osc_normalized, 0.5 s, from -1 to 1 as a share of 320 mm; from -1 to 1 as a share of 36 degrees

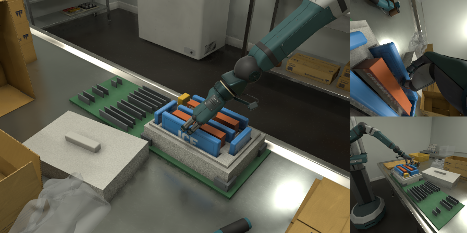R 429 646 138, 50 7 -86, -7 100 4, 13, tips 16 32 124, 22 59 126, 5 60 125. Base. Camera -46 1230 745, 54 -59 -60, -72 -69 2

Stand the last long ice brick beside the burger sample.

[0.004, 0.003, -0.027, -0.014, 0.009, 0.011, 1.00, -0.003, -0.004, 0.003, -0.001, -0.003, -0.002, 0.000, 0.000, 0.000, 0.000, 0.000, 0.000]
